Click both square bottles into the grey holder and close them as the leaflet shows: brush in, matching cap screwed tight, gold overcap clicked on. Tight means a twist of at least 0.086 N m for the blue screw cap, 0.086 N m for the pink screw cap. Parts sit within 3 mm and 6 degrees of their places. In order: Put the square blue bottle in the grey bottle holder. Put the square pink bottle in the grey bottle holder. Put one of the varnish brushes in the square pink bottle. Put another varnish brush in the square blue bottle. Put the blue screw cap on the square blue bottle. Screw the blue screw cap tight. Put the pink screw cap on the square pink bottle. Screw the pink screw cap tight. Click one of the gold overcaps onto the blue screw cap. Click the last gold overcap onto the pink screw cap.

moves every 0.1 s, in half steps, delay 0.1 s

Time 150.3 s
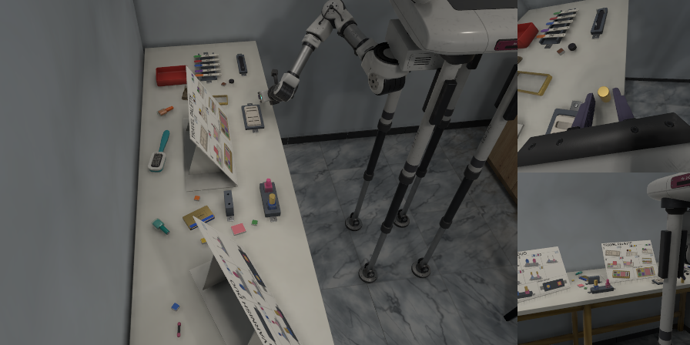C548 R509813653468563571591500542033e579720661

R494516514
R498506506
hold
R500500498500500500467
hold
R500500500
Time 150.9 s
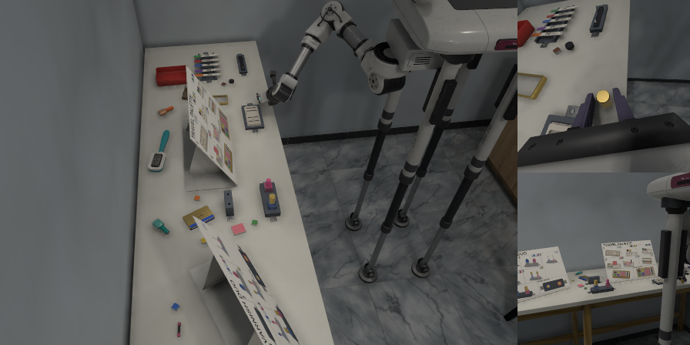C548 R508815655468563571591500542033e578721661

hold
hold
hold
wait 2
R500482498
R500464494
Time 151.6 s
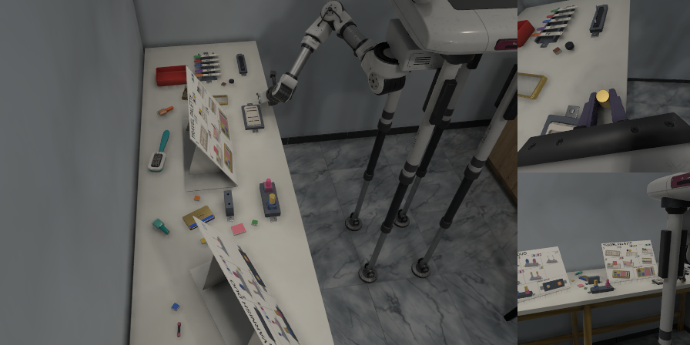C548 R508815655468563571591500542021e579720661

R498452478500498500500
R497450458500494500500
R494448428500490500500
R492446406500488500500e478496488
R490448390500486500500e466506483
